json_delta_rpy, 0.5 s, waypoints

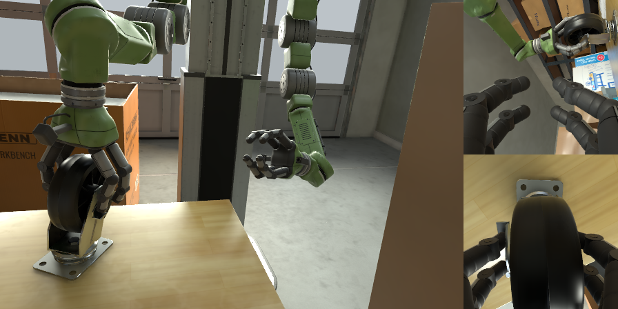R 574 -383 901, 0 -5 -100, -47 -88 5, 60, tips 18 -40 146, 18 36 146, -18 37 146, -18 -46 147. L 459 -53 927, 38 -84 38, 43 -21 -88, 24, tips 19 20 147, 18 -20 146, -18 -20 146, -18 20 146. Camera 1105 -303 1183, -89 27 -37, 26 96 8

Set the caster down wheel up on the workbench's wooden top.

{"right": {"position": {"x": -0.9, "y": 0.2, "z": -1.1}, "rotation": {"roll": -0.1, "pitch": 0.1, "yaw": 0.0}, "grip": 0.56, "thumb": {"thumb_x": 0.0, "thumb_y": -4.9, "thumb_z": 0.0}, "index": {"index_x": 0.0, "index_y": 5.7, "index_z": 0.3}, "middle": {"middle_x": 0.0, "middle_y": 5.6, "middle_z": 0.3}, "ring": {"ring_x": 0.0, "ring_y": -6.4, "ring_z": -0.1}}, "left": {"position": {"x": -0.4, "y": 0.3, "z": 0.4}, "thumb": {"thumb_x": 0.0, "thumb_y": 0.1, "thumb_z": 0.0}, "index": {"index_x": 0.0, "index_y": 0.4, "index_z": 0.0}, "middle": {"middle_x": 0.0, "middle_y": 0.4, "middle_z": 0.0}, "ring": {"ring_x": 0.0, "ring_y": 0.1, "ring_z": 0.0}}}
